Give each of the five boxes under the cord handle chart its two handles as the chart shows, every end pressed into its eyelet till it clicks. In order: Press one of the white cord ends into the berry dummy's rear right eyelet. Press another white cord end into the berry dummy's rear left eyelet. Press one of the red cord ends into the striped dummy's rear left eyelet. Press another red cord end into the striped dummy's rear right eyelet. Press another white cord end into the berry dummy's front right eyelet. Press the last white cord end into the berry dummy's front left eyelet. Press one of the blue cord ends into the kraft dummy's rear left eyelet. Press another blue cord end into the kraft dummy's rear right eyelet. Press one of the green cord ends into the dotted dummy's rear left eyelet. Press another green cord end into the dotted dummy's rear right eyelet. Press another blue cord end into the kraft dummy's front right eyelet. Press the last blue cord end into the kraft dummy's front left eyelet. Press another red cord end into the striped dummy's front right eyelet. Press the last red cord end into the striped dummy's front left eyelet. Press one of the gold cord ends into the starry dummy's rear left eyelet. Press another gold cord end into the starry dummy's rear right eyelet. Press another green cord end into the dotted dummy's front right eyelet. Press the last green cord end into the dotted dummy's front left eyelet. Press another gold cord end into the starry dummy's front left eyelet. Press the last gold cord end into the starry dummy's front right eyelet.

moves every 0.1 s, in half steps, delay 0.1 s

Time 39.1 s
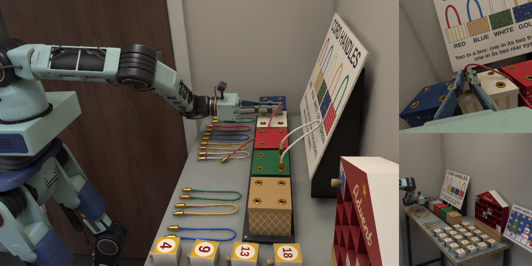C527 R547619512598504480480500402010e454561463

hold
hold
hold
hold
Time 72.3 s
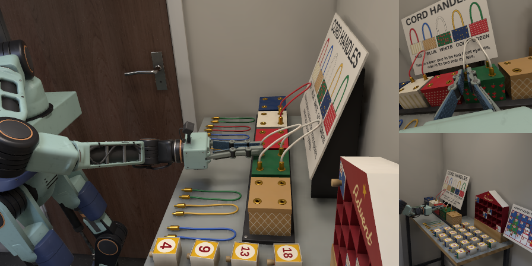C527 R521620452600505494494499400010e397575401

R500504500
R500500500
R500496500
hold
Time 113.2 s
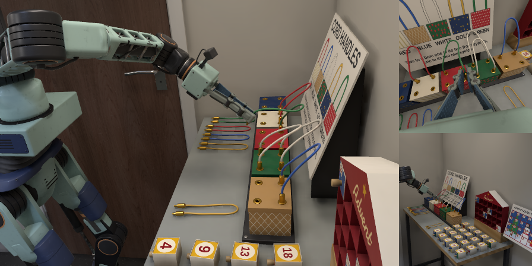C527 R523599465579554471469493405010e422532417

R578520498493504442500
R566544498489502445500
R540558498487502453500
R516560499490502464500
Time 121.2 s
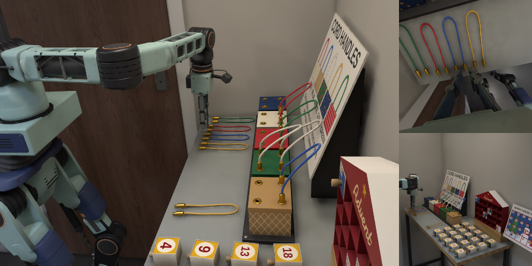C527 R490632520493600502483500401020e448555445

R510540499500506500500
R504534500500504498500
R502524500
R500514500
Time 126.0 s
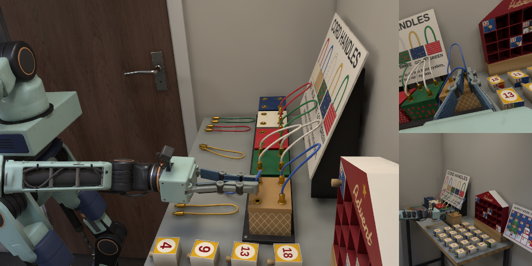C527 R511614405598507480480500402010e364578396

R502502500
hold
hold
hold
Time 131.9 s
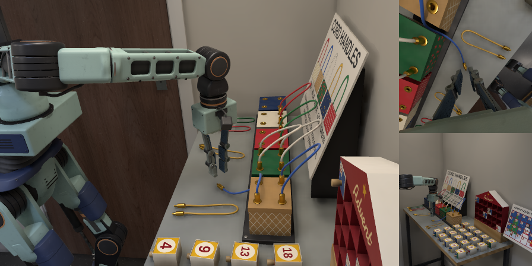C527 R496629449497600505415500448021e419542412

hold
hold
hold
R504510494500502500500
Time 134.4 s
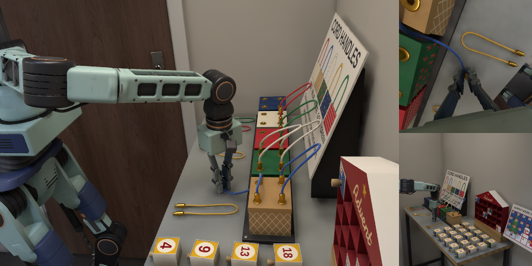C527 R499640446498600504414500450010e421548412

R497440490481488487500
R497424488469480480500e480430497
R497416488465476476500
R495414484465476474500
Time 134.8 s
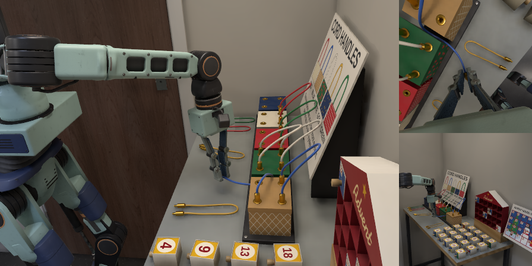C527 R498625444512598485421501439010e416534411

R495412484464476470500
R495412484466474468500e450424501
R497412482468474466500e442436497
R501416478470476464500e440446495
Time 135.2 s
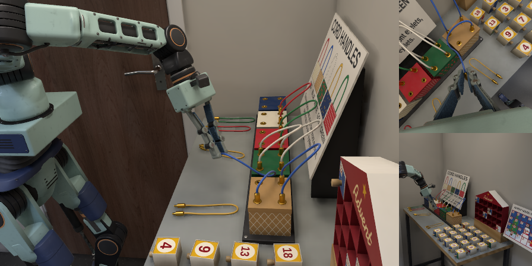C527 R497606440540585466434500424010e406517411

R511420473472476463500e437458491
R522428467474476461500e439478485
R540450456476476459500e451510475
R557474449476474457500e464546462
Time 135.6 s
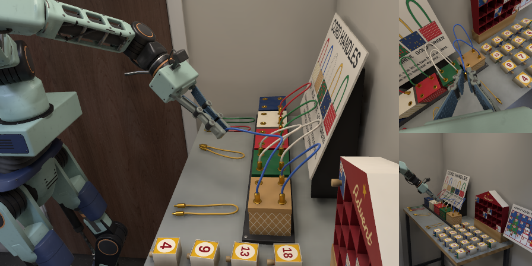C527 R502591433568562461449501414010e393512408

R565506448480474457500e475590449
R563532452482474455500
R546558463484476455500
R525578477486478457500
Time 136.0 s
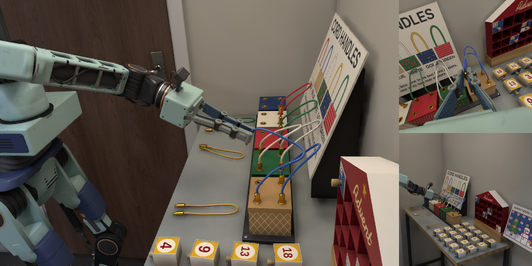C527 R514596423589532469467500406010e388536398

R507578490490480460500
R500570496492482466500
R498558500495488478500
R498544500
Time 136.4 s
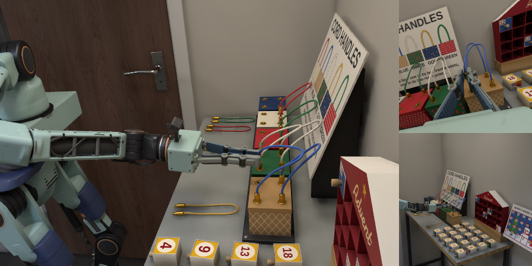C527 R515611422598507480479500402010e379568395

R500526500
R500516498
R500508498
R500504500
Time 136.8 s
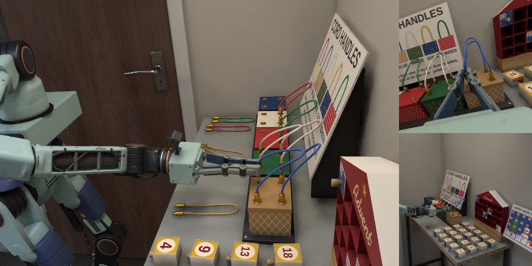C527 R515615422598507480480500402010e379571396

R500502500
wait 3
R500502500
R502506500
R502512500500498498500
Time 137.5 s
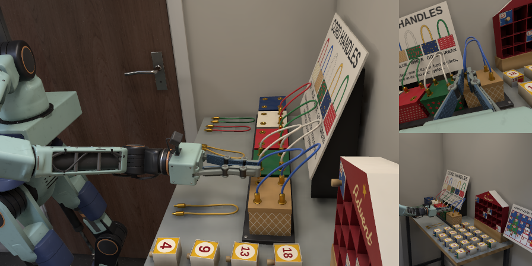C527 R515615422598508480479500402010e379572396

R500516500
R498518500500500500500
R500518500
R500518500
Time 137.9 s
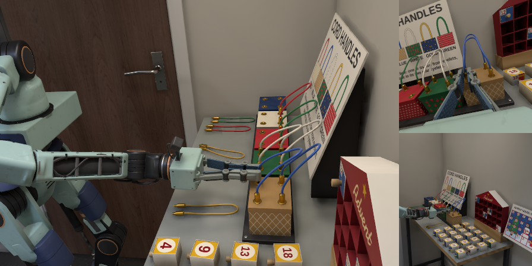C527 R515619422598507480480500402010e379575396

R500516500
R500518498
R500522498
hold
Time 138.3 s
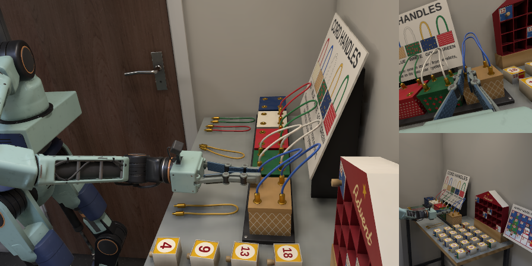C527 R515620422598505480480500402010e379577397

hold
hold
R502512500
R502506500
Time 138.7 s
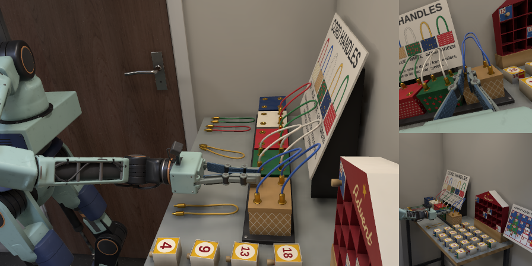C527 R515620422598505480480500402010e379577397

R500500500
R500496500
hold
hold
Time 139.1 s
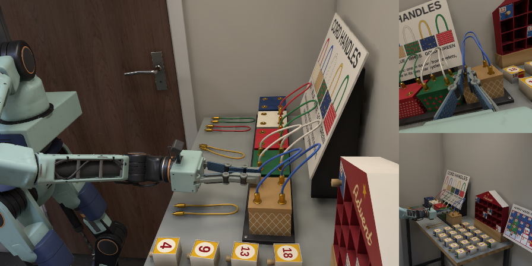C527 R515620422598507480480500402010e379575397

R500500500
R500502500500500500510
hold
hold
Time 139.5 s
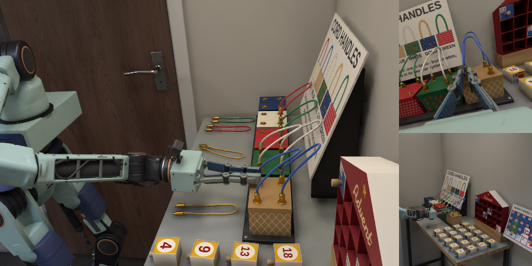C527 R515620422598507480480500402021e379575397

hold
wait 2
R482492505502500502500
R463484514502500506500
R450480543503500518500e497430486
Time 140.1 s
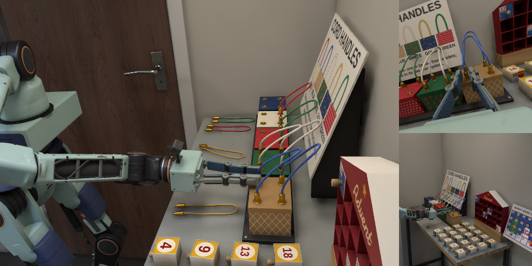C527 R513619423598509480480501402020e376573396

R452482575506500534500e527398488
R464490602508498542500e562392501
R474500618509498546500
R481504625509498548500
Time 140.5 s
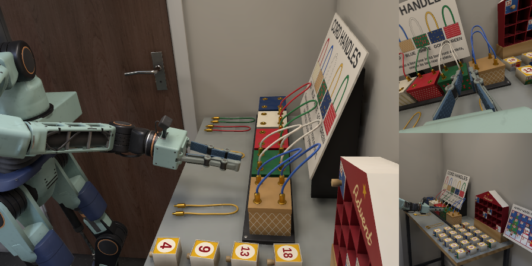C527 R503616440593533482480501402020e388551396

R483504625509500548500
R483502625509500548500
R483504625509498548500
R483502625509498548500e600448577
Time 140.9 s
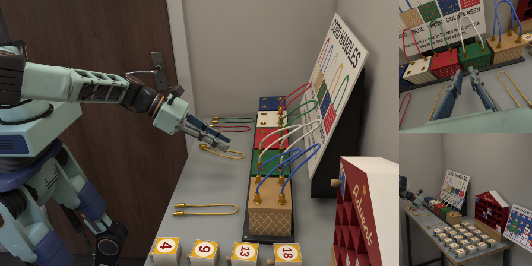C527 R500617466576563485480500402020e411535408

R485502623509498548500e592462579
R485502625509498548500e589478583
R485504623509498548500e583494584
R483506623509498548500e579510586
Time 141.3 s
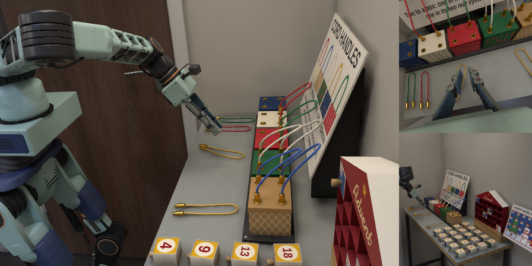C527 R497617493550586490481500402020e431530425

R483512621509498548500e575524590
R484522617509500546500e571538594
R486532613508500544500e563550593
R489538597508500540500e551552585
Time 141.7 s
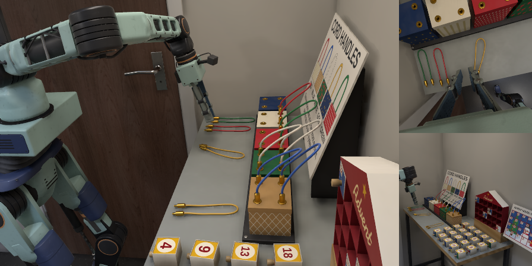C527 R493620519518598496481499402020e446537446

R492538575508498532500e536550568
R495530550505500520500
R496522530503500512500
R497512518502500508500
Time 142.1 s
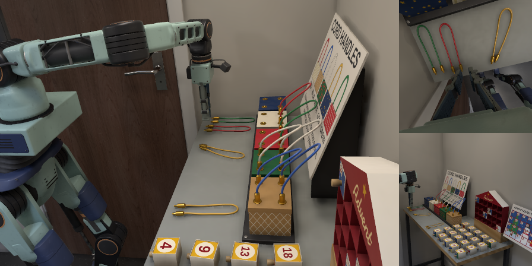C527 R492628534496600500482499402020e452545458

R499508510
hold
R500500502500500500500
R502500500
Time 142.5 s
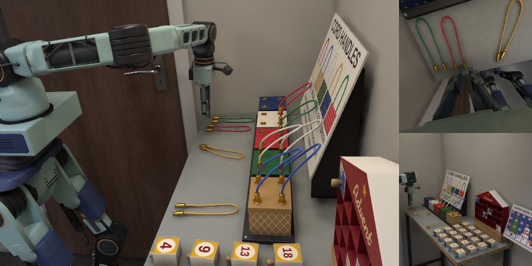C527 R491629536493600501482500402020e453546460

hold
hold
hold
R506510500
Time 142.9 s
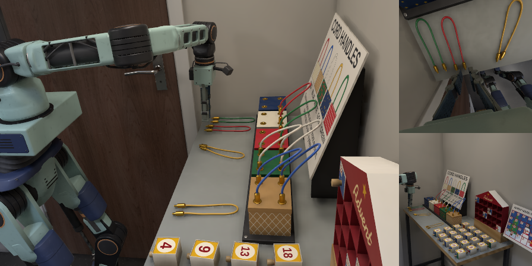C527 R492629536493600501482500402020e453546460

R514522497
R518532497502502500500
R520538497
R512540499500502500500
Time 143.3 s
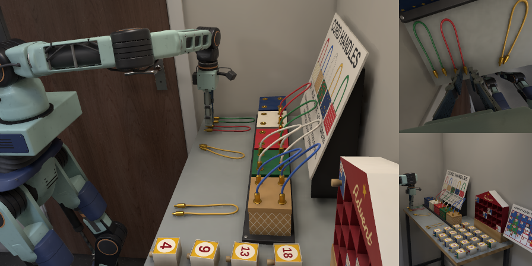C527 R495635535493600502481501402020e453550461

R504536500
R500524502
R500514500e502516498
R500506500e500512498
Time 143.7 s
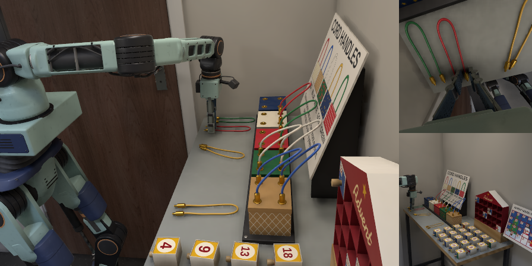C527 R496641535493600501481500402020e454553462

Re500504498
R500504500
R500504500500500500490
R500504500500500500490
R500504500500500500490
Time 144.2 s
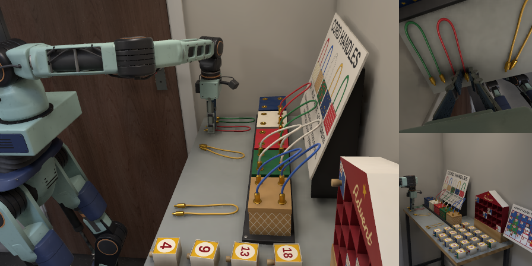C527 R496641535493600501481500402016e454554462

R500502502500500500488
hold
hold
hold
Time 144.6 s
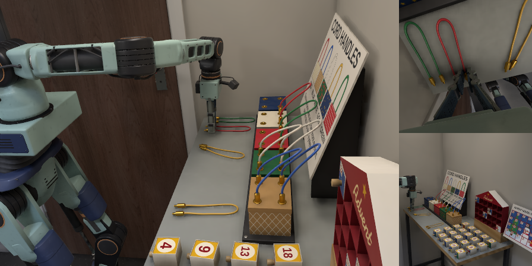C527 R496641535494600501480500402011e454554462

hold
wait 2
R502484498502500496500
R504464496501498490500
R506438492501498474500
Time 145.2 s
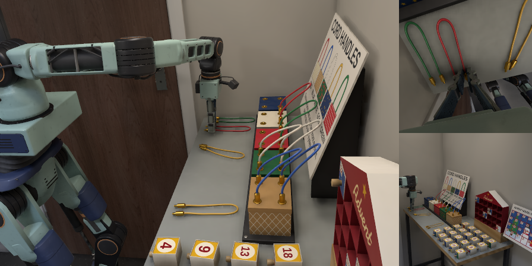C527 R496639535496600502481501402010e453551460

R505424490502496458500
R505416486503494452500e469428438
R507414480505492450500e463434438
R514420469503492448500e459440440
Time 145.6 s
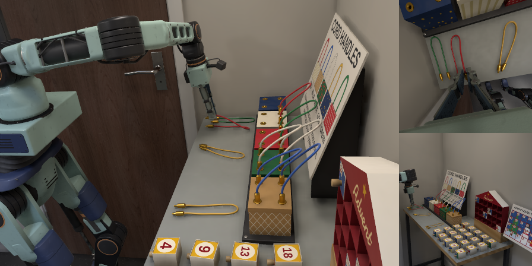C527 R497622532527596504486508401010e447535447

R520428457501492448500e455450438
R527442442499492448500e452466435
R534458430497492446500e454488436
R544476425493496446500e465510444
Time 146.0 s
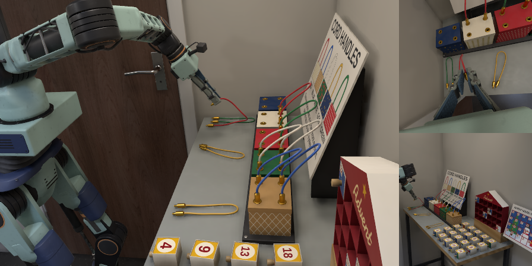C527 R502608522562578507496512401010e437528434

R554486427491500444500
R565492434489502445500
R573498444489506447500
R581504449491508446500
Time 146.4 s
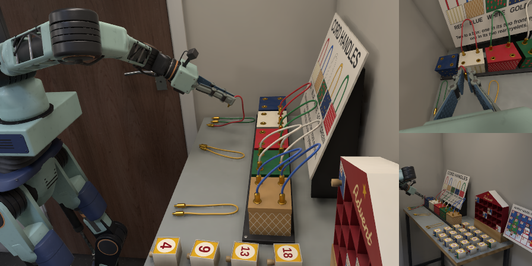C527 R514605507587548503500505400010e434537427

R580510458493510446500
R562524467493508452500
R543538478496506462500
R523540489497502478500
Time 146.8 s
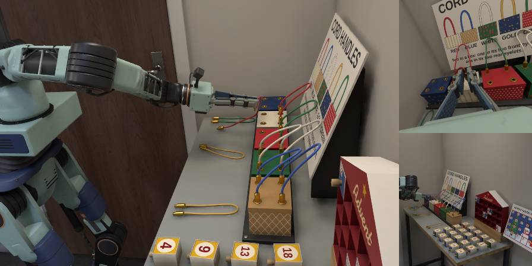C527 R529609498599514496496500400010e439555430

R510534495498502492500
R502522498
R500512500
R500506500500500500500
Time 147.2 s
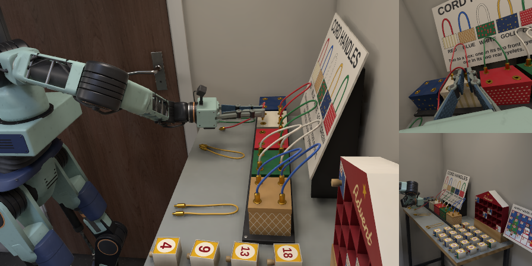C527 R531615497600507495495500400010e440560432

hold
hold
hold
R502504500
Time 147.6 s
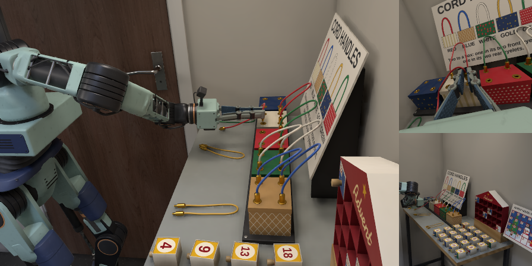C527 R531615497600507495495500400010e440561432

R502508500
R500512500
R500514500
R500516500
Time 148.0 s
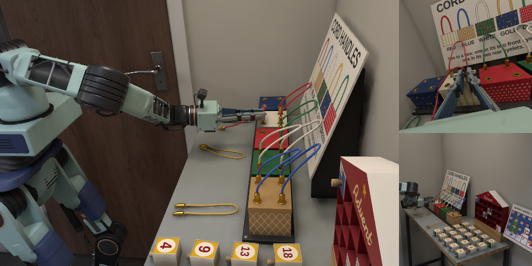C527 R531618497600507495495500400010e440562432

R500518500
R500518500
R500522500
R500526500
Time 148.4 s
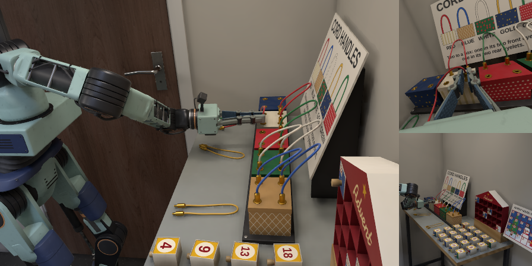C527 R531619497600505495495500400010e440565433

R500528500
R502528498
R502530498
hold
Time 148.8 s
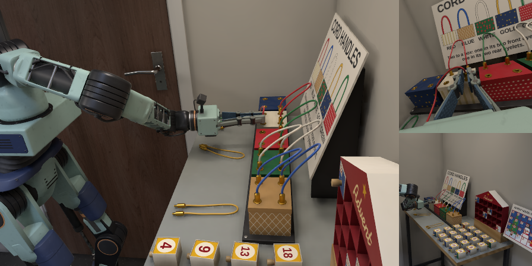C527 R531619497600503495495500400011e440566433

hold
hold
hold
hold
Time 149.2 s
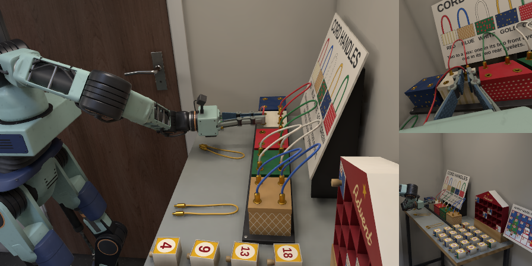C527 R531620497600504495495500400010e440566433

hold
hold
R500516498
R500508498
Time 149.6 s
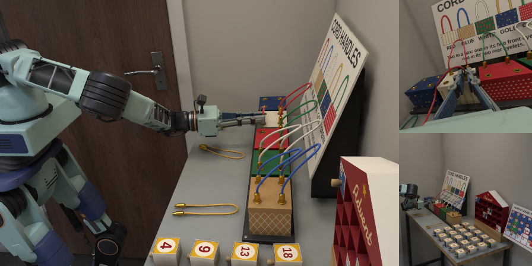C527 R531620497600504495495500400010e440565433

R500502498
R500496498
hold
hold
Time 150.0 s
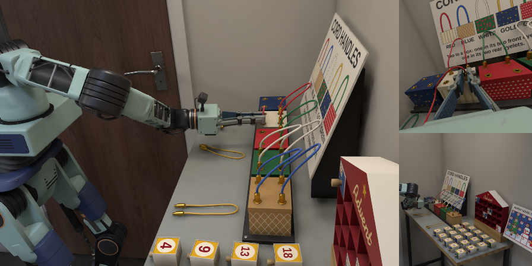C527 R531620497600507495495500400010e440564432

hold
hold
hold
R498500500
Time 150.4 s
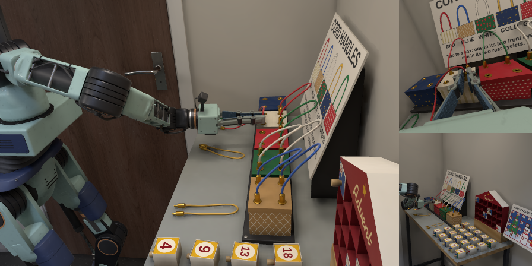C527 R531620497600507495495500400010e440564432

R498502500500500500510
hold
hold
hold
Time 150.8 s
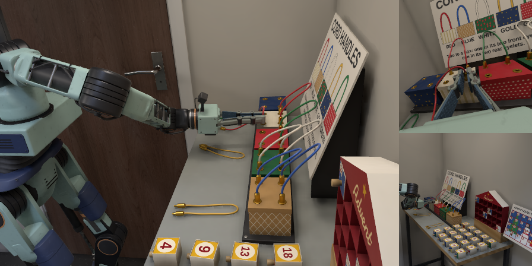C527 R531620497600507495495499400010e440564432

hold
R500502500
hold
hold
hold
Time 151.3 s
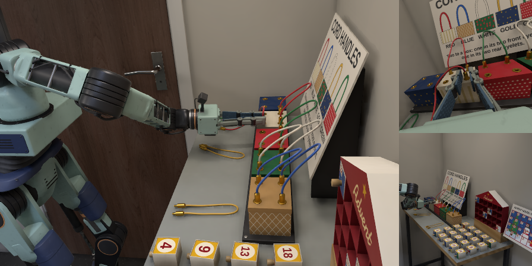C527 R531620497600507495495500400020e440564432

R482494501502500502500
R464486504503500510500
R457480512503498526500
R455482522506496540500
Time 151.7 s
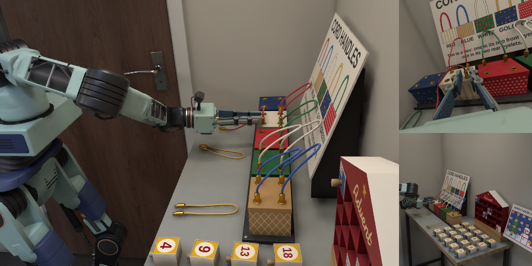C527 R526618498599513495495501400020e438559429

R456490536513492549500
R460498546517492553500
R467502552521496553500
R471506556523500553500
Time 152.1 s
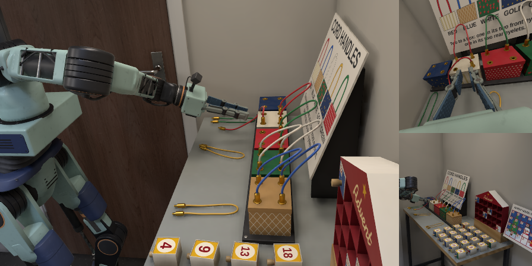C527 R517616506588548503498510401020e436545427

R473508556523508553500
R475510555519514553500
R475514553515518551500
R477516549511522551500
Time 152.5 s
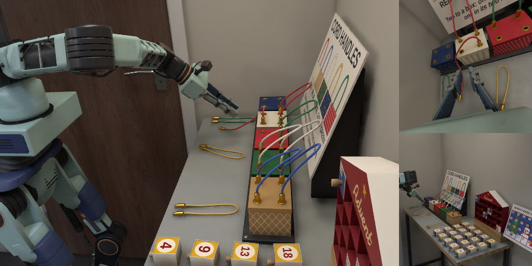C527 R511618518564576507484523404020e441538435

R479520547507524552500
R481524547503524552500
R482528543501522552500e540534578
R484528539501520552500
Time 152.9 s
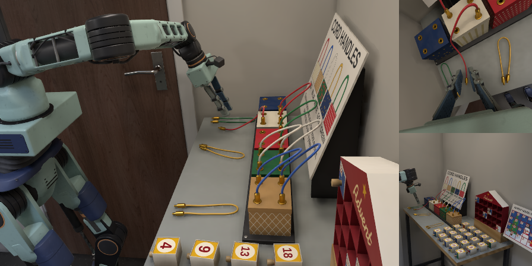C527 R507622529532595502459516410020e449541451

R486528533500516544500
R488524529502512536500
R491518519503508526500
R495512510503506516500
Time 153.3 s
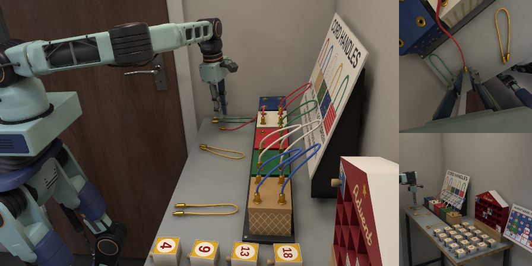C527 R504628536501600502446502416020e454548464

R498506506502502508500
R498504504502502504500
hold
R500500500500500500500
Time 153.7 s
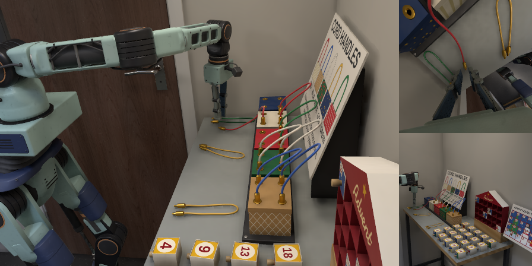C527 R504629537495600504444500417020e454549465

R500500500
hold
hold
R506510496500502500500
R512522491
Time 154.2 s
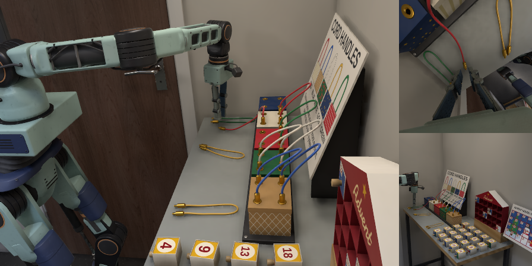C527 R504630537495600503444500417021e454550465

R515532489500504502500
R516538491502504502500
R510540493
R504534498500502500500
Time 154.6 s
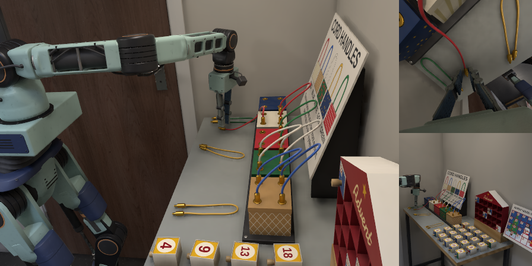C527 R507638535493600504442500418020e455554466

R500522500
R500514500
R500508498
hold
